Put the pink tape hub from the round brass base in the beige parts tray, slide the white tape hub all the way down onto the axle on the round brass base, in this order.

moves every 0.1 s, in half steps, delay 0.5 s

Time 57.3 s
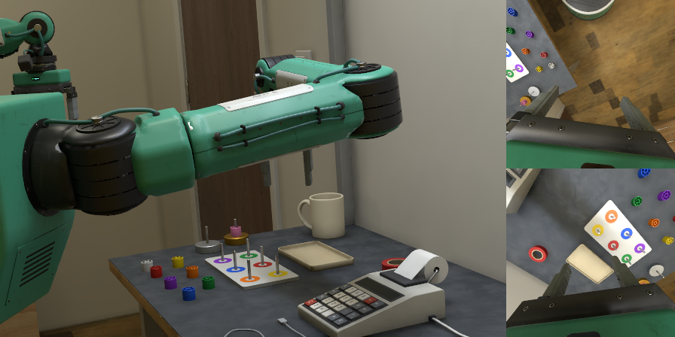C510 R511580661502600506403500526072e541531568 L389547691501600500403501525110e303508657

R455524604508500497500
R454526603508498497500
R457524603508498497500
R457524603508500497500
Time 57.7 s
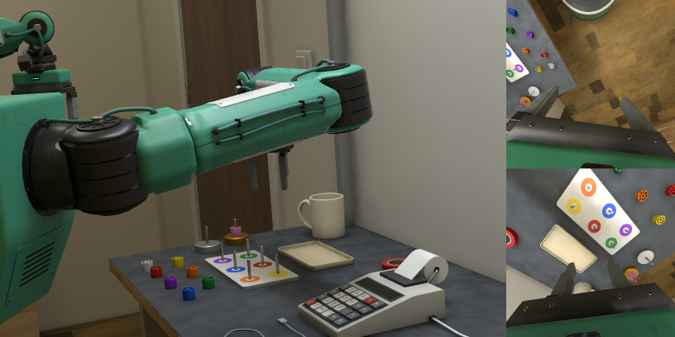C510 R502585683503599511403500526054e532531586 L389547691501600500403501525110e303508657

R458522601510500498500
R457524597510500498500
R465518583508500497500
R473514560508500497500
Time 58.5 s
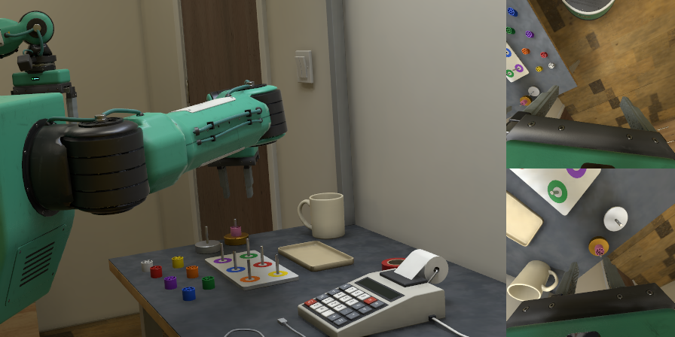C510 R485597727505598521403500525044e498539621 L389547691501600500403501525110e303508657

hold
hold
hold
R500494494
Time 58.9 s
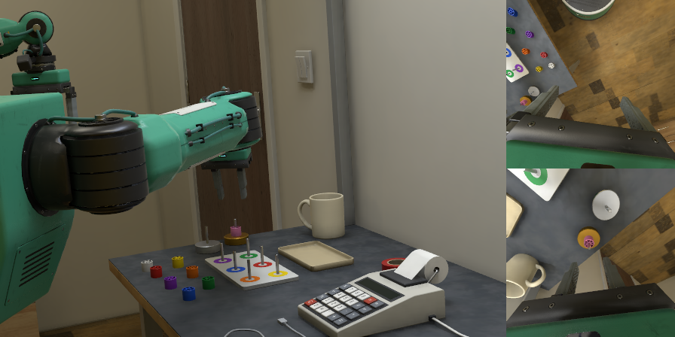C510 R482598733507597525403500525044e487541627 L389547691501600500403501525110e303508657

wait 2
R499498496
hold
R499502496
R501516496
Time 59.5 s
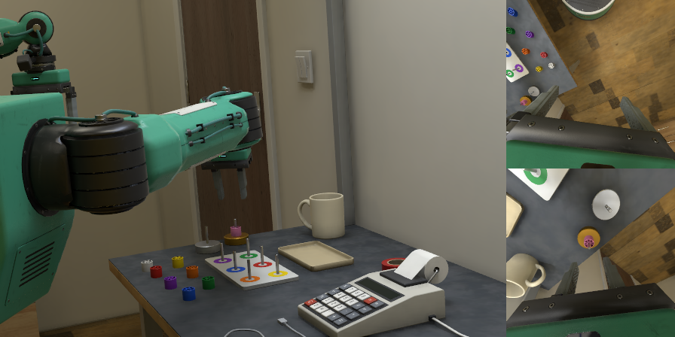C510 R482598733507597525403500525044e488541626 L389547691501600500403501525110e303508657

R501532496
R500548497
R497558497
R499564496
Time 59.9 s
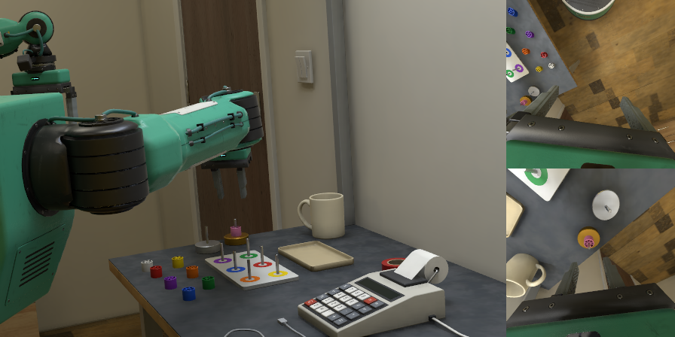C510 R482598733507597525403500525044e488541626 L389547691501600500403501525110e303508657

R499560496
R500546497
R500530497
R500514494
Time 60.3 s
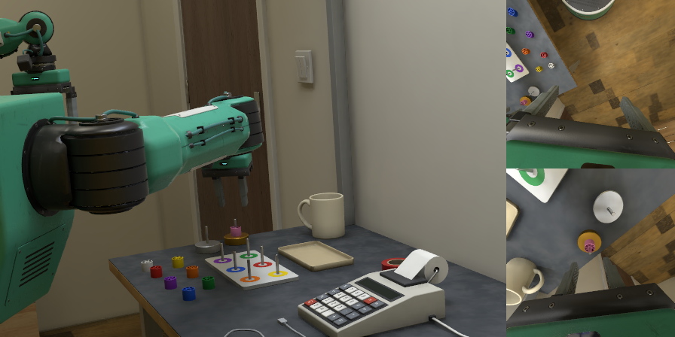C510 R482606733507597525403500525044e487546627 L389547691501600500403501525110e303508657

R500504494
hold
hold
R500496497500500500460
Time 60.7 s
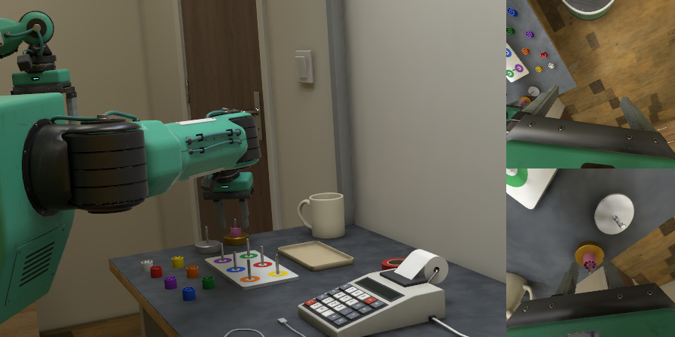C510 R482617733507597525403500525044e485552627 L389547691501600500403501525110e303508657

R500496497500500500460
R499496496500500500460
R499498496500500500476
hold
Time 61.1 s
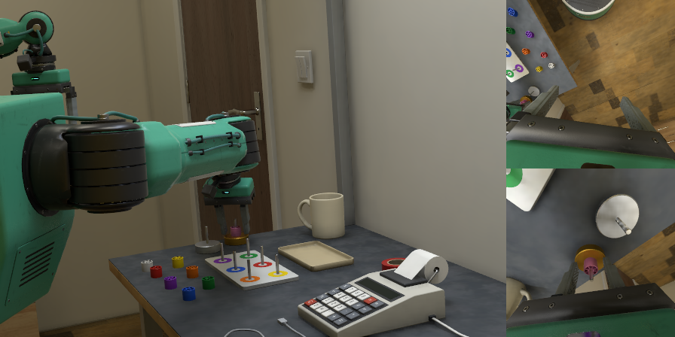C510 R482619733507597525403500525044e486552627 L389547691501600500403501525110e303508657

hold
R499478496
R499458496
R499444496
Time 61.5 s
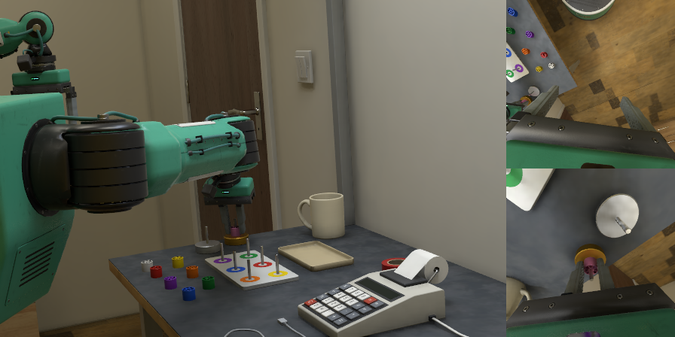C510 R482619733507597525403500525023e485552627 L389547691501600500403501525110e303508657

R500442494
R504442493
R510444487
R524458473
R540470455
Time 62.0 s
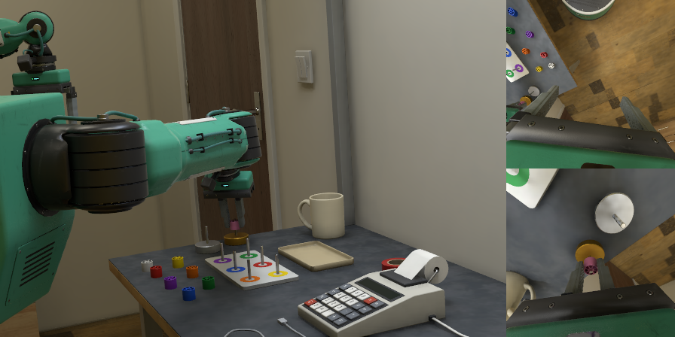C510 R482612733507597525403501525023e487548627 L389547691501600500403501525110e303508657

R557488438
R569496428
R575504422e585496435
R575506422e577496435
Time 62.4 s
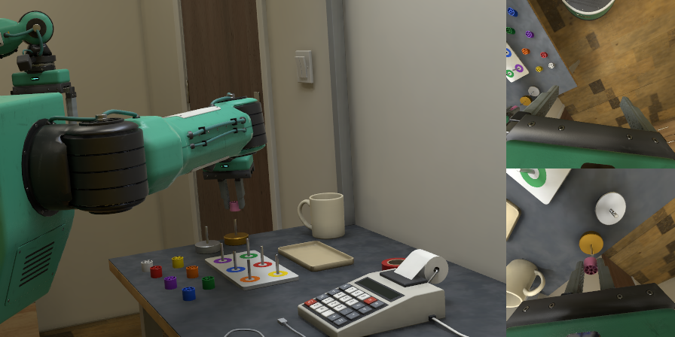C510 R484602732507597525403501525023e489544626 L389547691501600500403501525110e303508657

R575506422e569496434
R573506424
R572512425
R567524428
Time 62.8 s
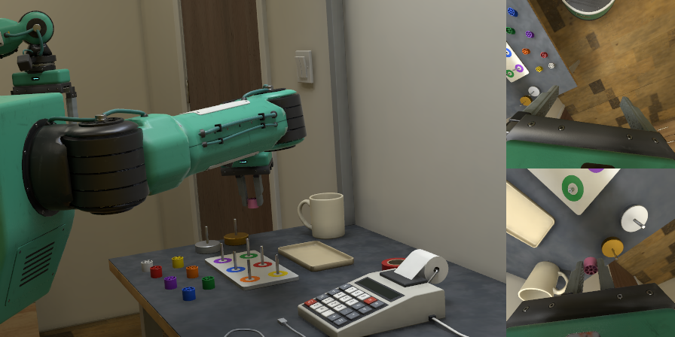C510 R498601717507597525403500525023e511540612 L389547691501600500403501525110e303508657

R550544445
R532562464
R514560483500500500500
R504546493
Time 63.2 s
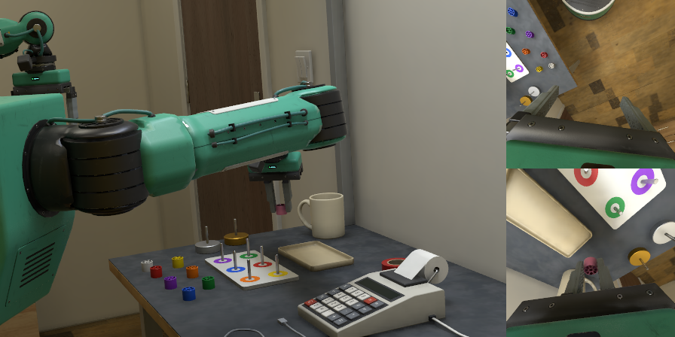C510 R513603701507597525403500525023e526540596 L389547691501600500403501525110e303508657

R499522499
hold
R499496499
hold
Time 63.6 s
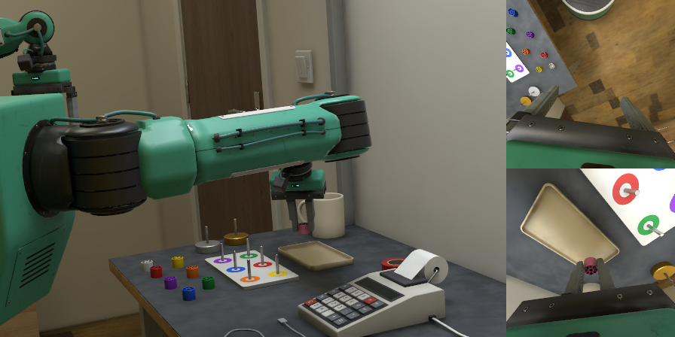C510 R521614693506597524403500525023e531545589 L389547691501600500403501525110e303508657

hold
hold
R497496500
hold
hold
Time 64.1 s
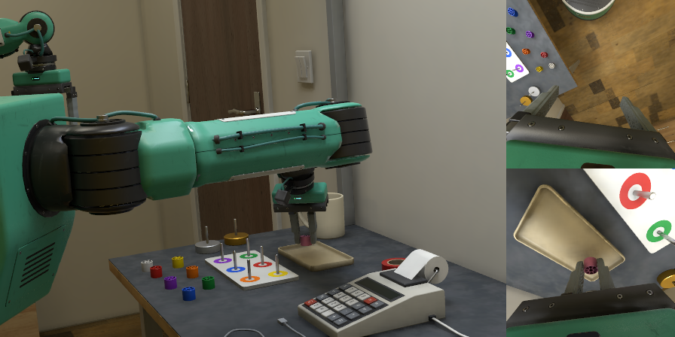C510 R521617693506597525403500525023e531546589 L389547691501600500403501525110e303508657

hold
R497508500
R497518497
R497524497
R497520497
R499512499
R499502499
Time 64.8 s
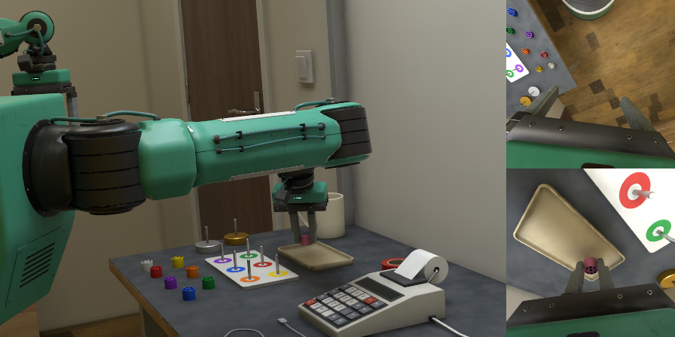C510 R521617693506597525403500525023e531546589 L389547691501600500403501525110e303508657

hold
hold
hold
R499498499500500500521
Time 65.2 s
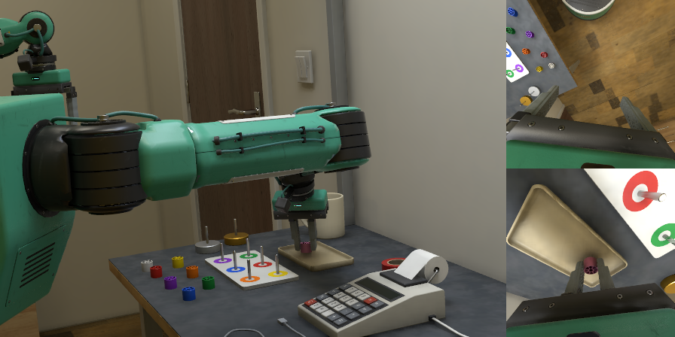C510 R521622693507597525403500525023e531548590 L389547691501600500403501525110e303508657

hold
hold
hold
hold
hold
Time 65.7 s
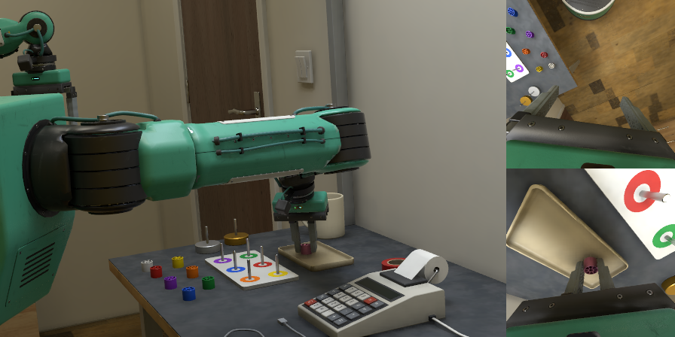C510 R521622693507597525403500525024e531548590 L389547691501600500403501525110e303508657

R497476497
R496450499
R489422497
R473412496
R442428494e493464510
R412456493
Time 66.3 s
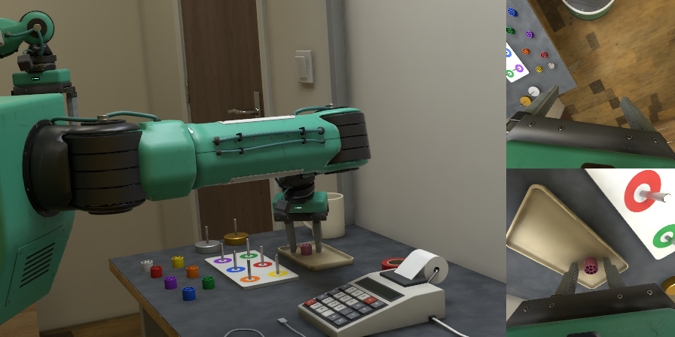C510 R521622693507597525403500525044e531548589 L389547691501600500403501525110e303508657

R394482492
R389496491
R387502491
R387500491
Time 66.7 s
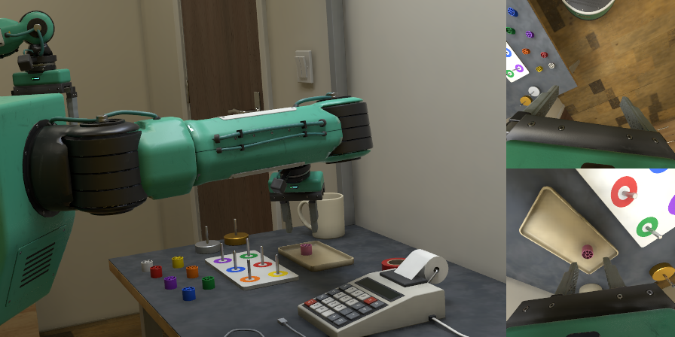C510 R517607693506597525403500525044e531541589 L389547691501600500403501525110e303508657

R387500491
R387502491
R387502491e460494545
R389502491
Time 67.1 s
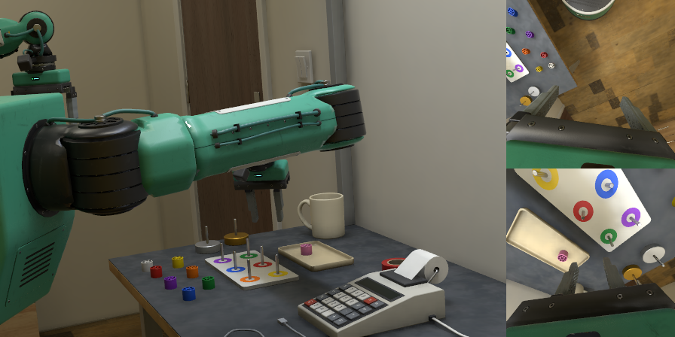C510 R496604692507597525403500525044e528539594 L389547691501600500403501525110e303508657

R389500491
R391502489
R392502491
R398502491
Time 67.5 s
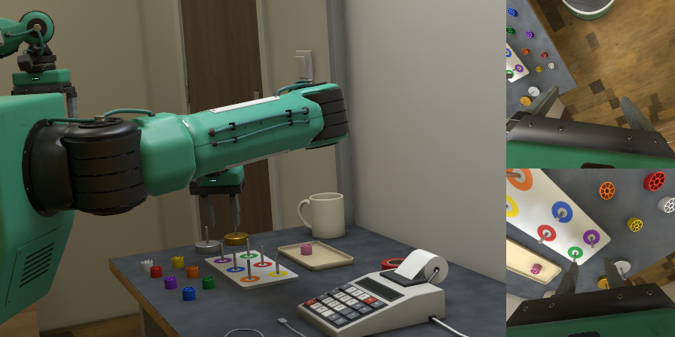C510 R473605690507597525403500525044e520538603 L389547691501600500403501525110e303508657

R422500492
R445500494
R473498496
hold
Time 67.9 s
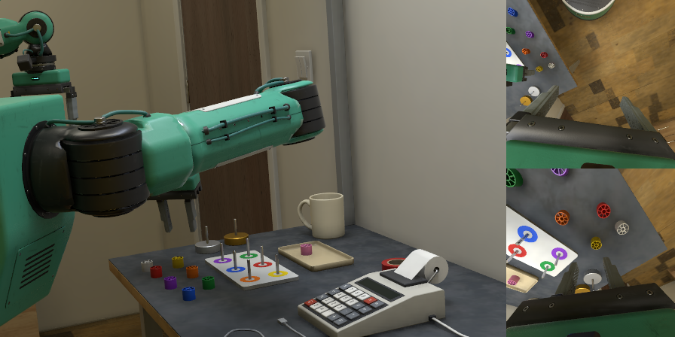C510 R453605689507597525403501525044e513537610 L389547691501600500403501525110e303508657

hold
hold
hold
hold
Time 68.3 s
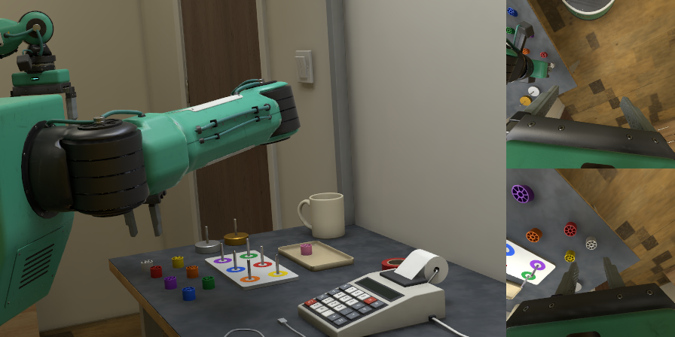C510 R436606688507597525403501525044e503538617 L389547691501600500403501525110e303508657

R503500497
hold
hold
hold
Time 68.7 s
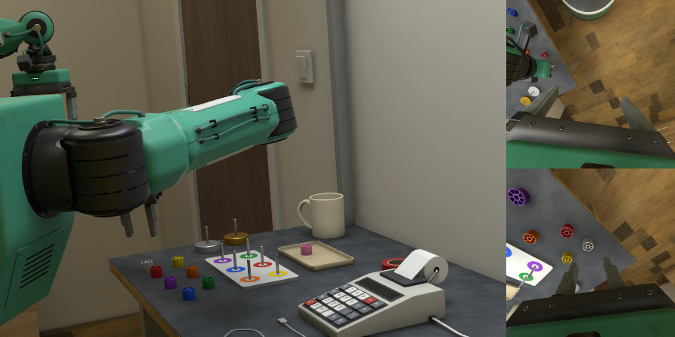C510 R434606688507597525403501525044e503538618 L389547691501600500403501525110e303508657

R500518497
R501540499
R501562499
R501570499
R501562499
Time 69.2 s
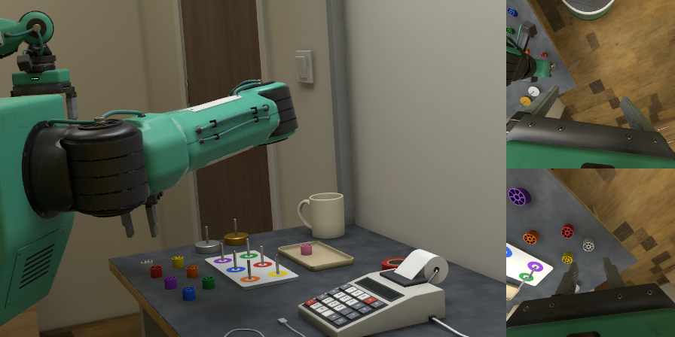C510 R435606688507597525403501525044e503538618 L389547691501600500403501525110e303508657

R501546499
R500524497
hold
R500498497
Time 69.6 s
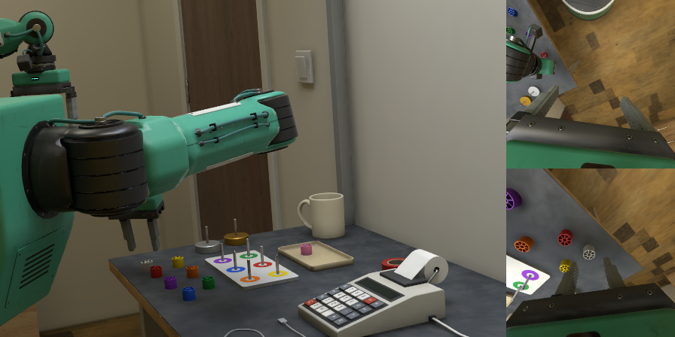C510 R435615688507597525403501525044e503542618 L389547691501600500403501525110e303508657

hold
R501498499500500500460
R501498499500500500460
R500498497501500501460
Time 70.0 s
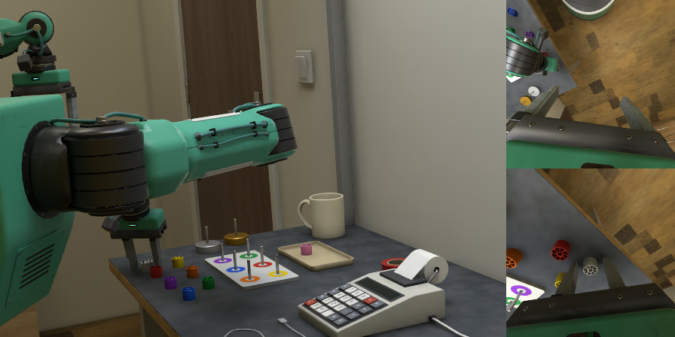C510 R435624688507597525403501525044e502547619 L389547691501600500403501525110e303508657

R499498499501500501476
R499498499500500500500
hold
hold
hold
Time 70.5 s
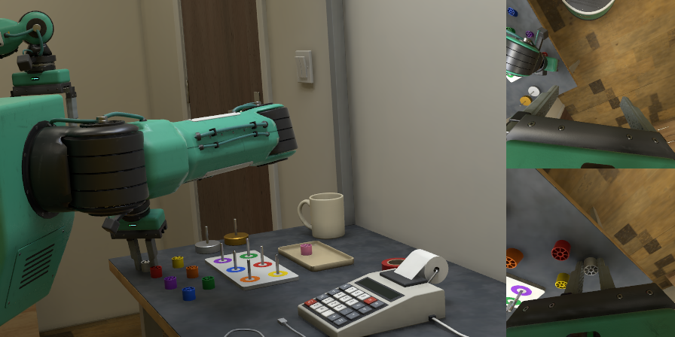C510 R435624688507597525403500525023e502548618 L389547691501600500403501525110e303508657

R501478499
R501454499
R503426500
R507412504e503450497
R523410519
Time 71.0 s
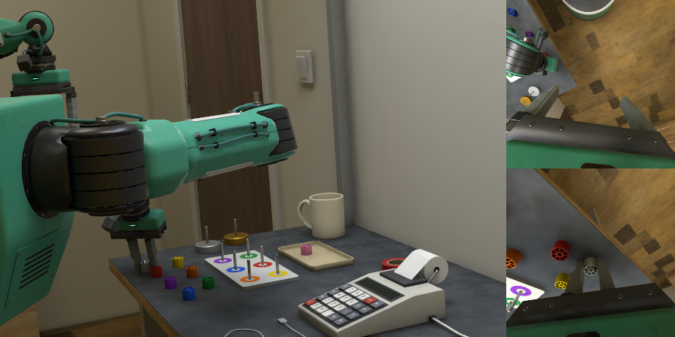C510 R435624688507597525403500525023e502548618 L389547691501600500403501525110e303508657

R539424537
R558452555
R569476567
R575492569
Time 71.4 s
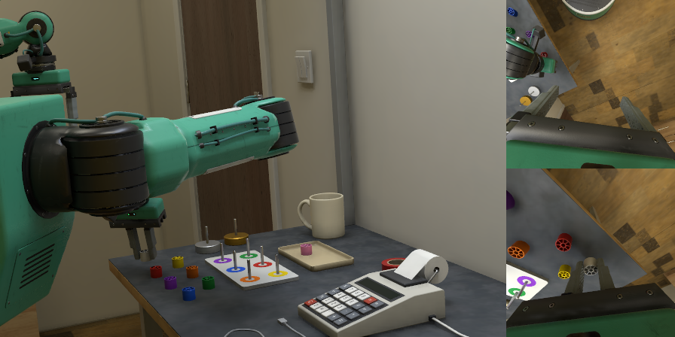C510 R435616688507597525403500525023e503543618 L389547691501600500403501525110e303508657

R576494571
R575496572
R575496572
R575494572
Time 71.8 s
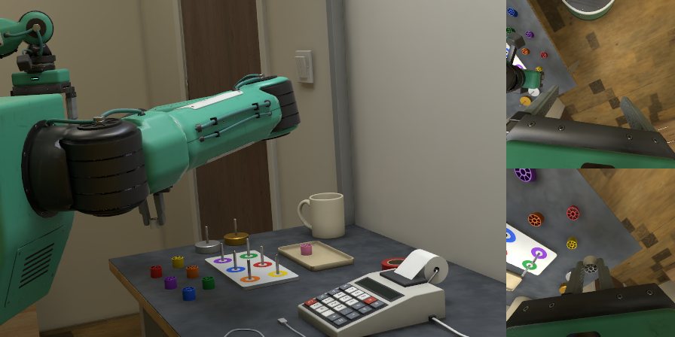C510 R445600697506597524403500525023e504536617 L389547691501600500403501525110e303508657

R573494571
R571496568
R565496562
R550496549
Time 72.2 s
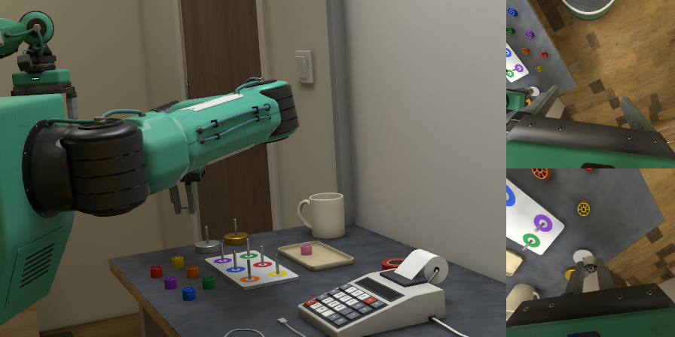C510 R461599713506597524403500525023e502538618 L389547691501600500403501525110e303508657

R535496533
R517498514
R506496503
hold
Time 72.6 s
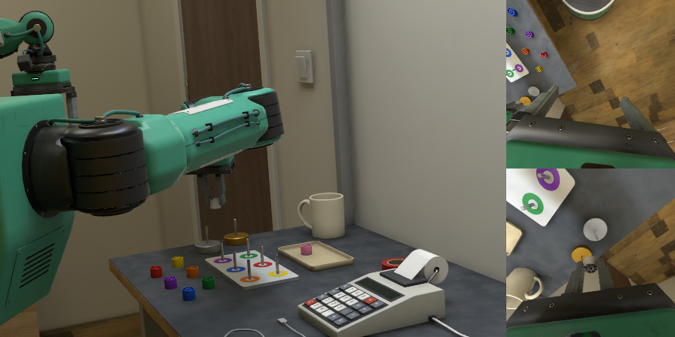C510 R476599727506597524403500525023e493541624 L389547691501600500403501525110e303508657

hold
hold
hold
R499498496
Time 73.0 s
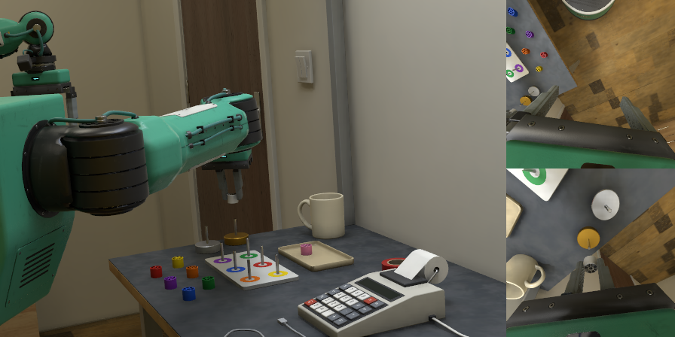C510 R482599734506597525403500525023e487542627 L389547691501600500403501525110e303508657

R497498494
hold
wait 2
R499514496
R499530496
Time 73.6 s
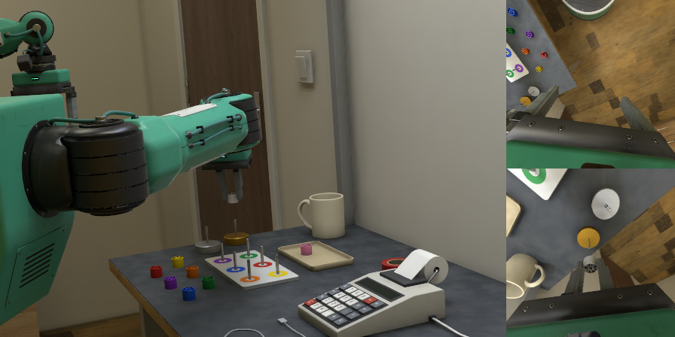C510 R482598734506597525403500525023e487542627 L389547691501600500403501525110e303508657

R500536494
R500528494
R500516494
R499504496
hold
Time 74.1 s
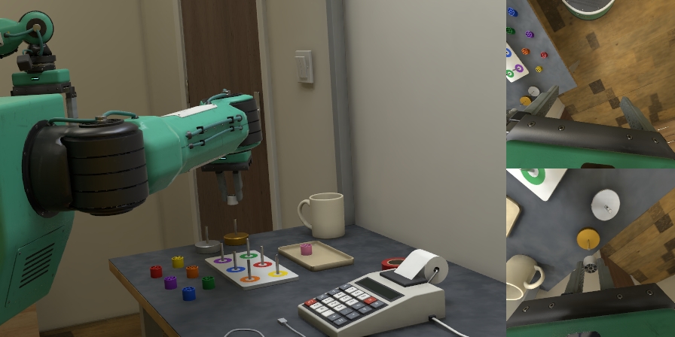C510 R482602733506597525403500525023e487544627 L389547691501600500403501525110e303508657

hold
R500502497
R501506499
R501510499
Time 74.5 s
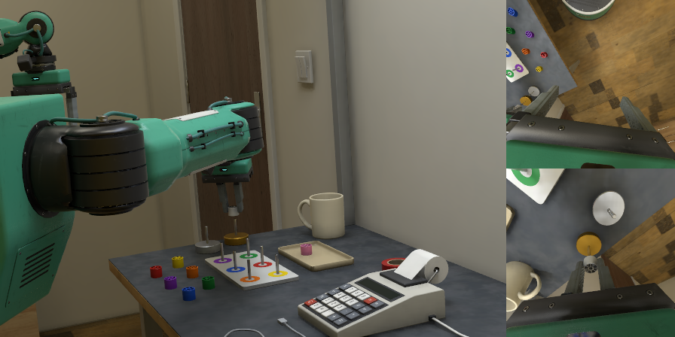C510 R482606733506597525403500525023e488546626 L389547691501600500403501525110e303508657

R500510497
R500510494
R501510496
hold
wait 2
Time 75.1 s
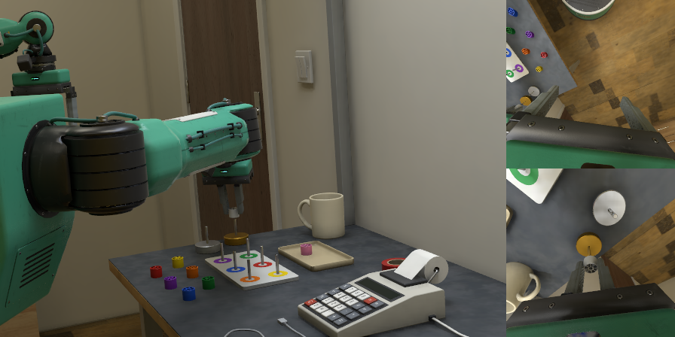C510 R482607734506597525403500525023e487546627 L389547691501600500403501525110e303508657

R501502496
R501494496
hold
R501492496
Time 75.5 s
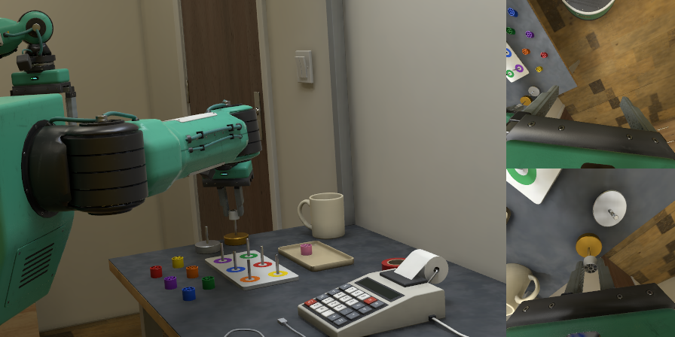C510 R482608733506596525403500525023e487547627 L389547691501600500403501525110e303508657

hold
hold
R499500496
R497500497
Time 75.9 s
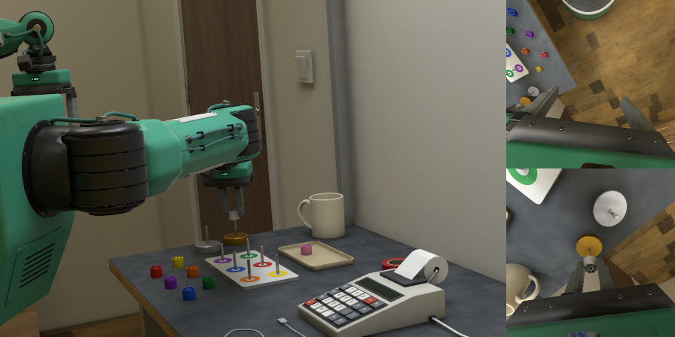C510 R483608734506597525403500525023e487547627 L389547691501600500403501525110e303508657

R497502497
R499502496
R500504494
R500506497
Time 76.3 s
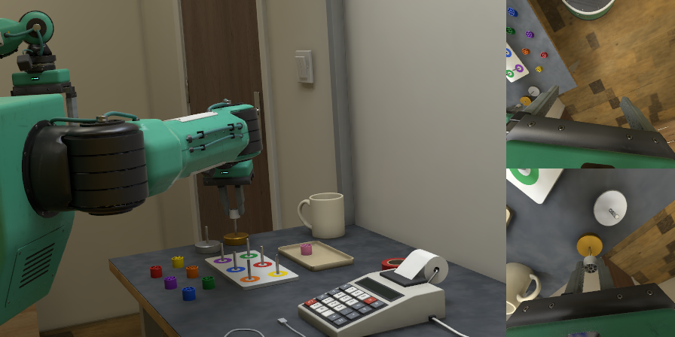C510 R483608733506597525403500525023e487547627 L389547691501600500403501525110e303508657

hold
R499500496
hold
hold
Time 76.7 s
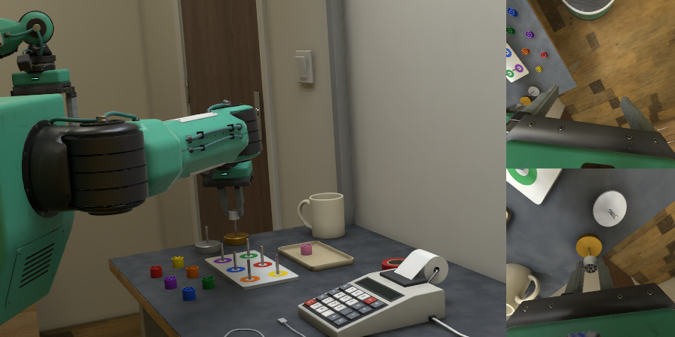C510 R482609733506597525403500525023e487547627 L389547691501600500403501525110e303508657

R500508497
R499520496
R499528496
R500528497
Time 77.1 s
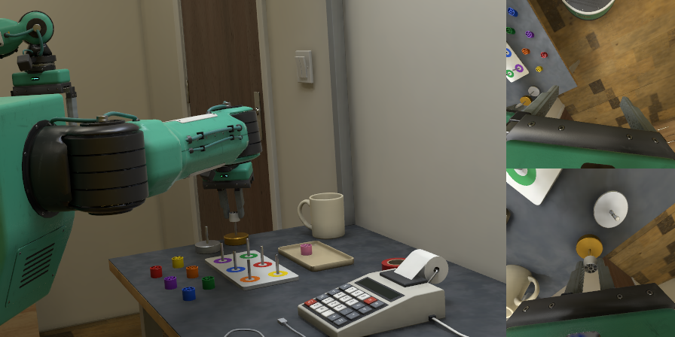C510 R482610733506597525403500525023e487548627 L389547691501600500403501525110e303508657

R499526496
R499524496
R499514496
hold
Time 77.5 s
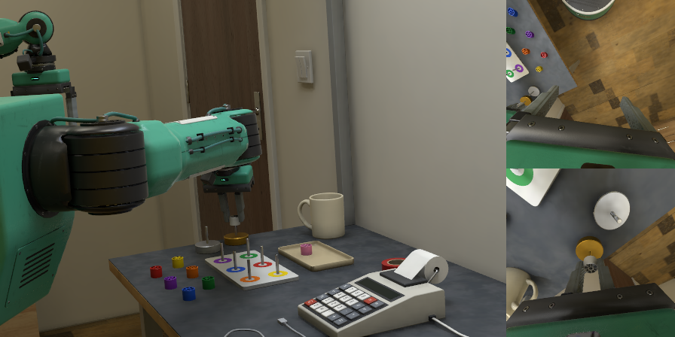C510 R482613733507597525403500525023e487549627 L389547691501600500403501525110e303508657

hold
R500498497500500500527
hold
hold
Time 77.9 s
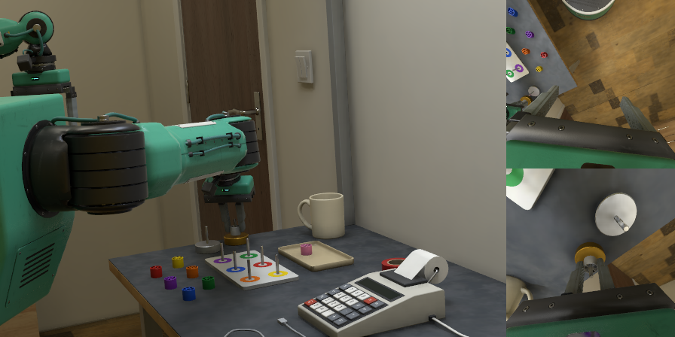C510 R482618733506597525403500525023e486552627 L389547691501600500403501525110e303508657

hold
R500486494
R498468493
R500444492
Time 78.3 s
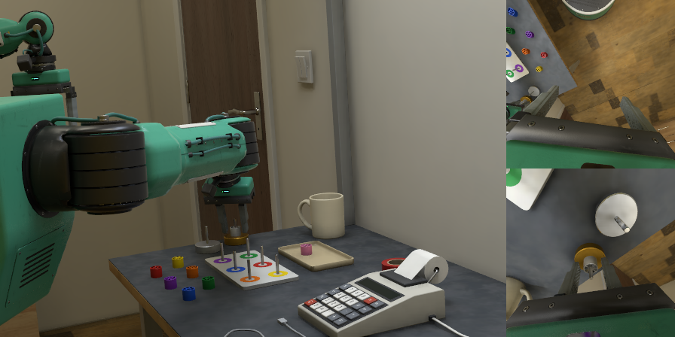C510 R482619733506597525403500525050e485552627 L389547691501600500403501525110e303508657

R498424490
R497414489
R497412489
R498422490
